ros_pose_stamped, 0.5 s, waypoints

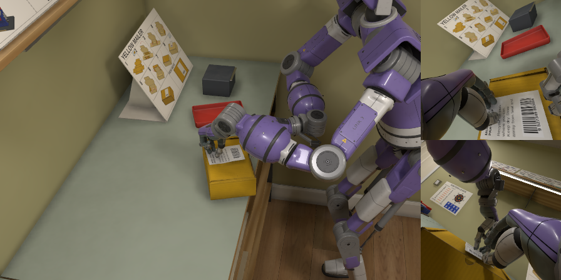R 433 119 923, 79 19 -58, 56 13 82, 14, tips 15 32 125, 24 61 125, 7 61 125, -10 40 66. L 548 137 904, 1 -1 -100, -63 78 -1, 14, tips 15 -33 123, 23 -62 125, 6 -62 124, -10 -40 65. Base. Camera 481 1386 1921, 5 -79 -61, -100 -3 -4
right_pose: {position: {x: 0.4327, y: 0.1193, z: 0.9233}, orientation: {x: 0.550, y: 0.697, z: 0.363, w: 0.284}}
right_gripper: {position: 0.0139}
right_thumb: {thumb_x: 0.0152, thumb_y: 0.0320, thumb_z: 0.1247}
right_index: {index_x: 0.0237, index_y: 0.0608, index_z: 0.1250}
right_middle: {middle_x: 0.0068, middle_y: 0.0610, middle_z: 0.1253}
right_ring: {ring_x: -0.0098, ring_y: 0.0398, ring_z: 0.0662}
left_pose: {position: {x: 0.5476, y: 0.1366, z: 0.9040}, orientation: {x: -0.332, y: 0.943, z: -0.005, w: 0.004}}
left_gripper: {position: 0.0137}
left_thumb: {thumb_x: 0.0152, thumb_y: -0.0334, thumb_z: 0.1231}
left_index: {index_x: 0.0232, index_y: -0.0624, index_z: 0.1245}
left_middle: {middle_x: 0.0063, middle_y: -0.0619, middle_z: 0.1241}
left_ring: {ring_x: -0.0098, ring_y: -0.0401, ring_z: 0.0646}
base: {forward: 0.0000, left: 0.0000, turn_left: 0.000}

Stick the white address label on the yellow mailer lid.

right_pose: {position: {x: 0.4338, y: 0.1152, z: 0.9234}, orientation: {x: 0.550, y: 0.697, z: 0.362, w: 0.284}}
right_gripper: {position: 0.0137}
right_thumb: {thumb_x: 0.0150, thumb_y: 0.0324, thumb_z: 0.1247}
right_index: {index_x: 0.0237, index_y: 0.0608, index_z: 0.1249}
right_middle: {middle_x: 0.0069, middle_y: 0.0615, middle_z: 0.1254}
right_ring: {ring_x: -0.0098, ring_y: 0.0399, ring_z: 0.0659}
left_pose: {position: {x: 0.5461, y: 0.1381, z: 0.8968}, orientation: {x: -0.331, y: 0.944, z: 0.000, w: 0.001}}
left_gripper: {position: 0.0252}
left_thumb: {thumb_x: 0.0152, thumb_y: -0.0265, thumb_z: 0.1255}
left_index: {index_x: 0.0243, index_y: -0.0672, index_z: 0.1270}
left_middle: {middle_x: 0.0063, middle_y: -0.0664, middle_z: 0.1264}
left_ring: {ring_x: -0.0098, ring_y: -0.0403, ring_z: 0.0663}
base: {forward: 0.0000, left: 0.0002, turn_left: 0.000}
